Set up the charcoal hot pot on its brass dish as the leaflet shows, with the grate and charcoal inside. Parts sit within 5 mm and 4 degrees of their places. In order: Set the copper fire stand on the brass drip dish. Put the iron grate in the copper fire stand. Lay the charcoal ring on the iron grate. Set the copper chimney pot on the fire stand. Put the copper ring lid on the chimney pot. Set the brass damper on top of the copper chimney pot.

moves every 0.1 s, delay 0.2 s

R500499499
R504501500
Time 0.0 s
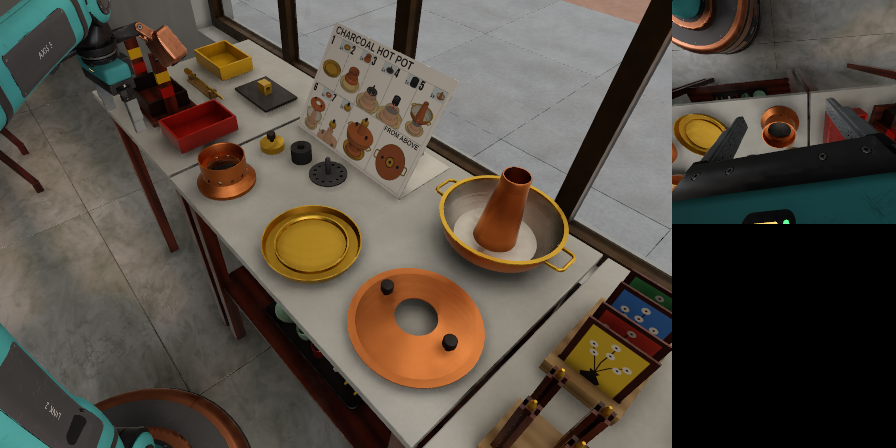C546 R388628450500600500427500568110

R511506501500500500495
R523512504
R533519506500500500465
R542524509
R546526509500500500460
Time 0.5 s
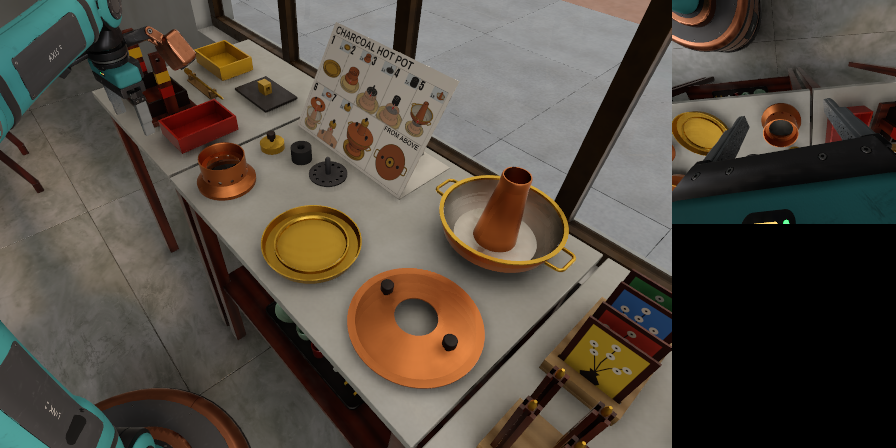C546 R397633452500600499427500568075

R547527510501500500468
R547528510501500499482
R547529510
R547529510
R545529509
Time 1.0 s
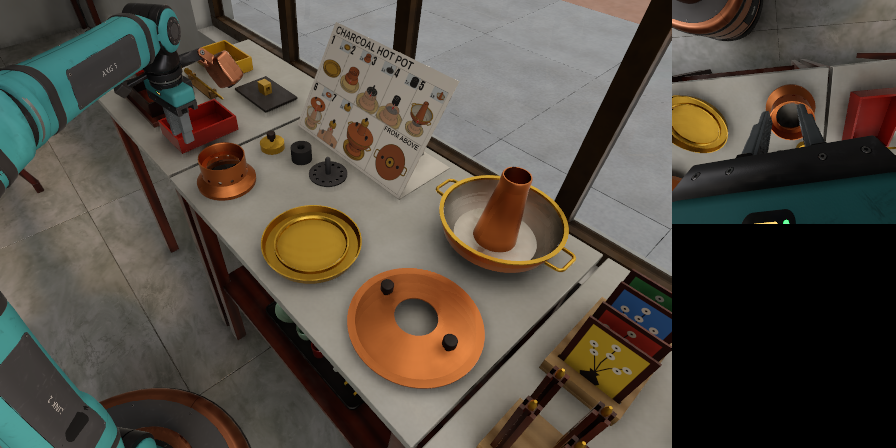C546 R417645456500600500427500568036

R542529509500500500500
R534525507
R524520504
R513512502
hold
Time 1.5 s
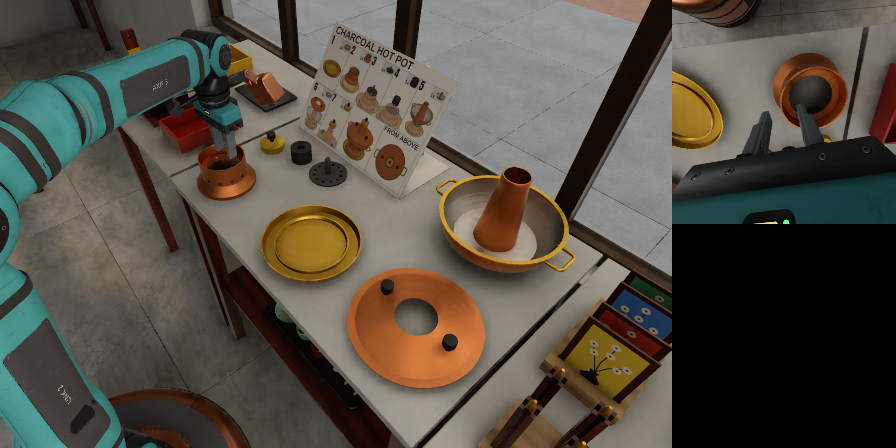C546 R436659460499600500427500568036

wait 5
R500498498
hold
R500498497
R500498498
hold
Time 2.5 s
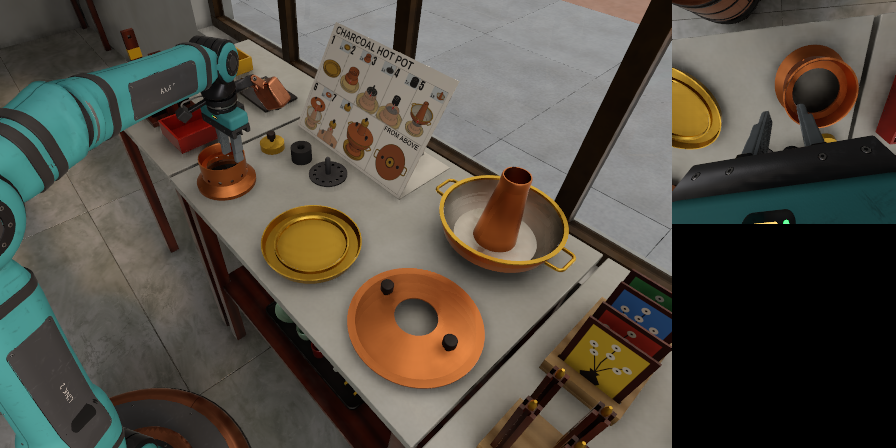C546 R436660460500600500427500568036

hold
R500500499
R500505500
R501513500
R501522500
R500527500
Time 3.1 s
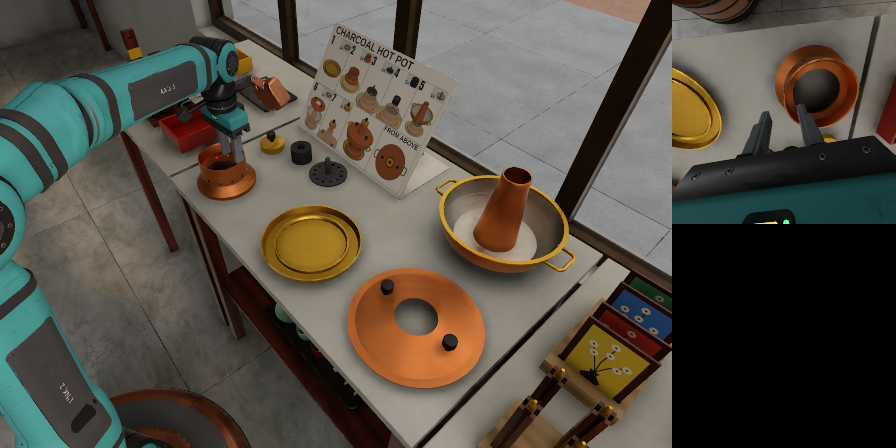C546 R436662461500600500427500568036

R500524500
R500519499
R500510499
hold
hold
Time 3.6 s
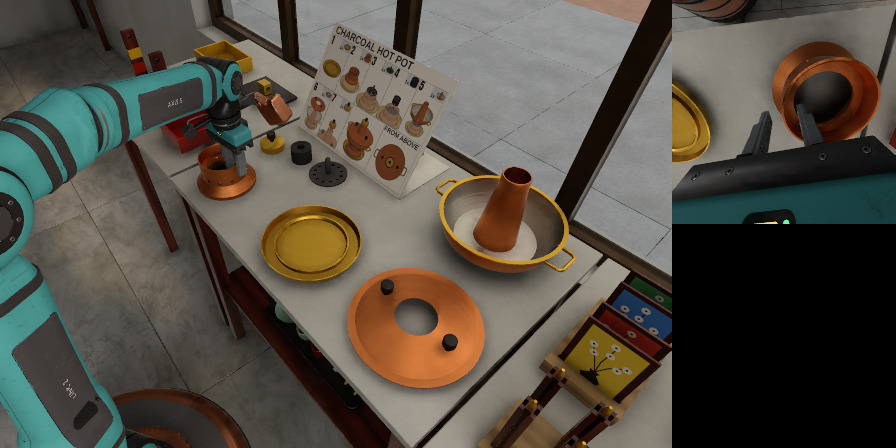C546 R437672461500600500427500568036

R500498498500500500464
hold
hold
hold
hold
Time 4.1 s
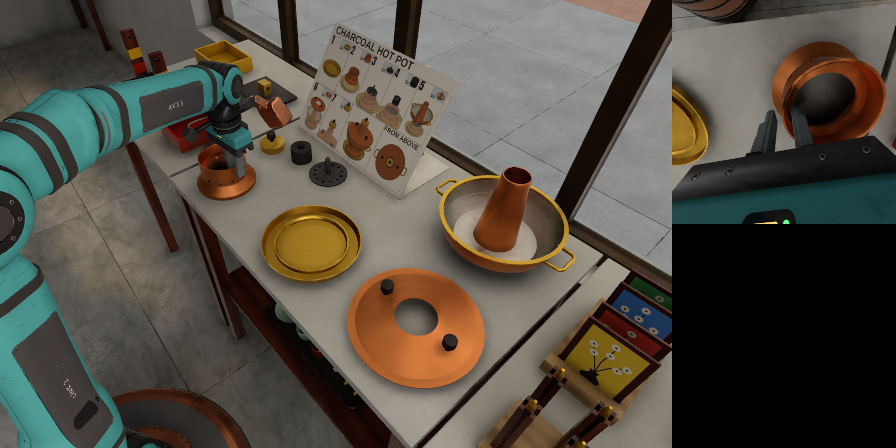C546 R436673461500600500427500568005

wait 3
R502492498501499500500
R505485495501497500500
R515478486501492500500
R525477477501488500500
R533478471501485501500
